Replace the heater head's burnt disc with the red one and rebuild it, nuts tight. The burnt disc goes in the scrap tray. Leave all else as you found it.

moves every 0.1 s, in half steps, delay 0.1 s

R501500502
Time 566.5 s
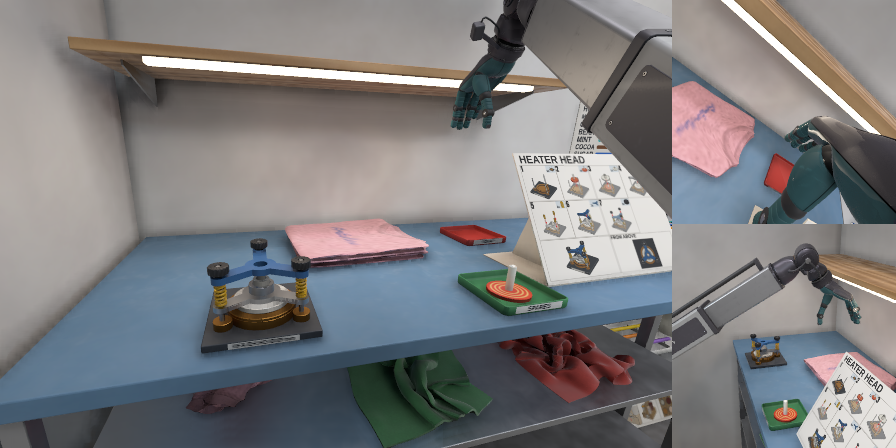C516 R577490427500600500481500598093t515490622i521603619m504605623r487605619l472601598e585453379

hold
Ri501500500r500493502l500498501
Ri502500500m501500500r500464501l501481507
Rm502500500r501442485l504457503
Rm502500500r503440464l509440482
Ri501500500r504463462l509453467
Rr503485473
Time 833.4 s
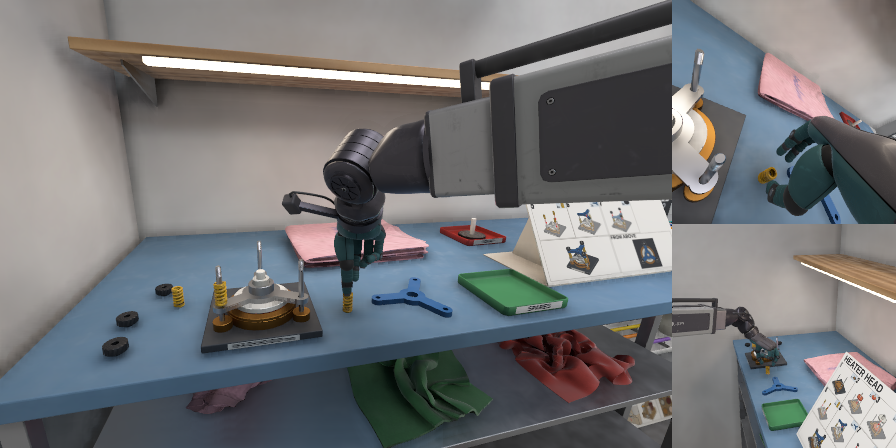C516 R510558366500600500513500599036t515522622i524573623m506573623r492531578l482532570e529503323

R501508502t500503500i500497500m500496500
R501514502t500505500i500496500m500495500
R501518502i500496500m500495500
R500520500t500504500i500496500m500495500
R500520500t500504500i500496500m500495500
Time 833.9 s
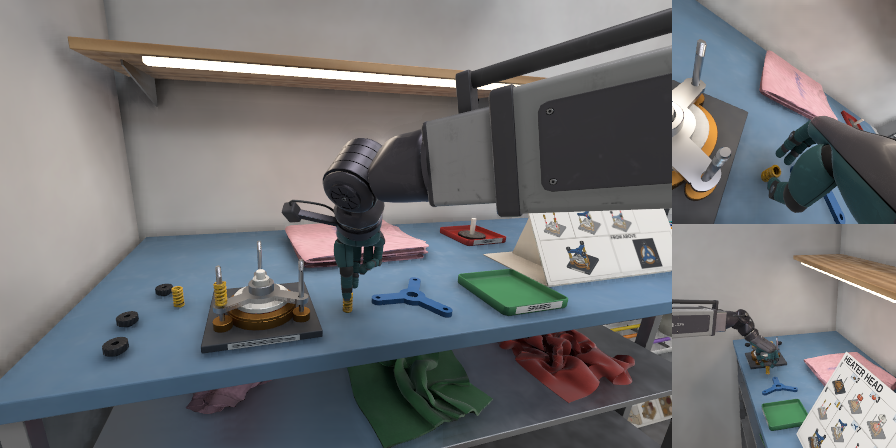C516 R510561366500600500513500599027t515527622i524569623m506568623r492531578l482532570e529505323

R501518502t500504500i500496500m500495500
R501512504t500504500i500495500m500495500
R501506504t499504500i500495500m500495500
Rt499504500i500495499m500495500
R501502502t500505500i500496499m500495500
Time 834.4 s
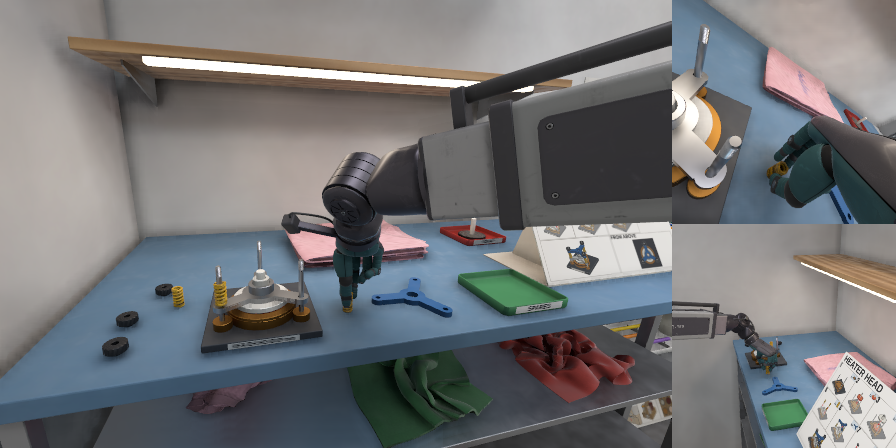C516 R509564366500600500513500599014t515532622i524562623m506560623r492531578l482532570e529508323

Rt500499500m501500500
hold
Rt500506498i500503500m500496498
Rt501511497i499501500m499494498r500499496l501500497
Rt500506499i499502501m500496499l501499496
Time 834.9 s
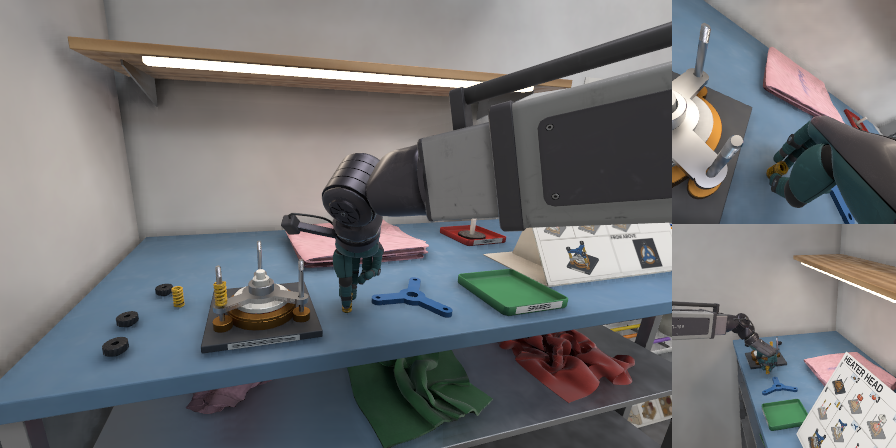C516 R509565366500600500513500599011t515533622i524561622m506559623r492531578l482532570e529508323

Rt500504499m500495499r500499496
R503498501i500499500m500495498r500499496l501500497
R503486501i500499500r500499496l501500497
R501468502r500499496
R501444502
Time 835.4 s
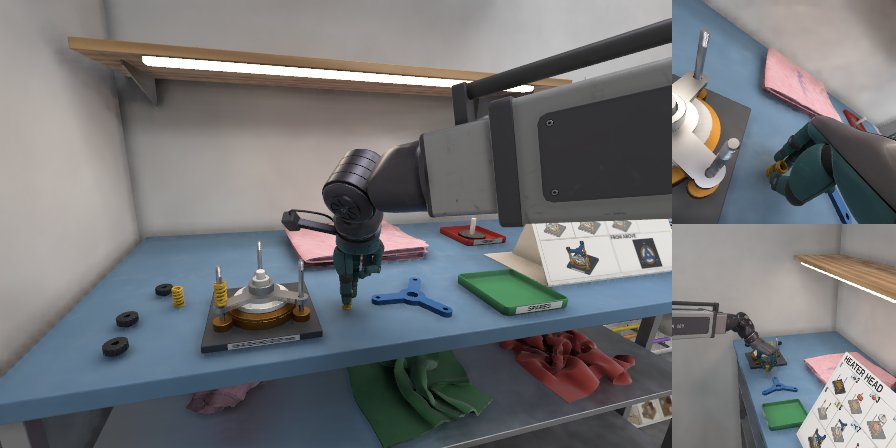C516 R509562366500600500513500599011t516534622i523562623m506558623r492530572l483531564e529507323

R501426502t499505498r500500497l501500499
R499410503t499506498
R490402506500496500500t499507498i500499500m500495498r500500497l501500499
R466408511500486500500t499508497i500498499m500494497r499500497l501500498
R441424519499476498500r499500496l501500498
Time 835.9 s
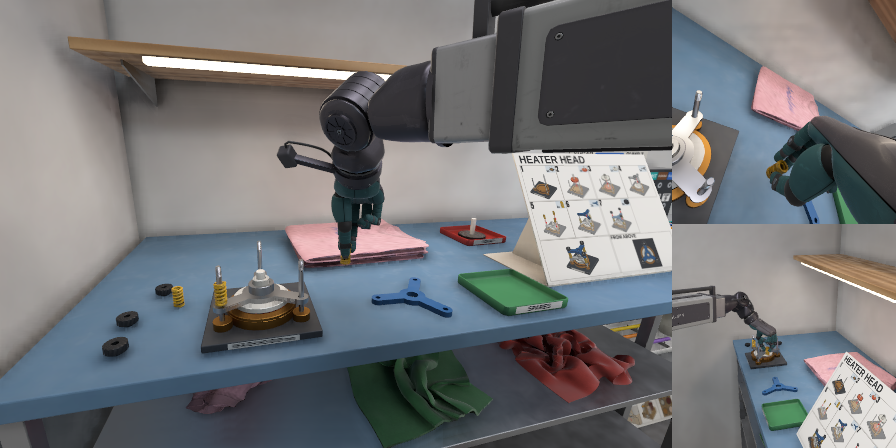C516 R507540367499600500510500599011t515534622i523561623m507558623r492529569l483531562e529490323

R420450525500468500500t499509497m499493497r500500496l501500497
R406474528500464500500r500500496
R399490528498462501500r500500496
R401496526499462503500
R414498523501466502500
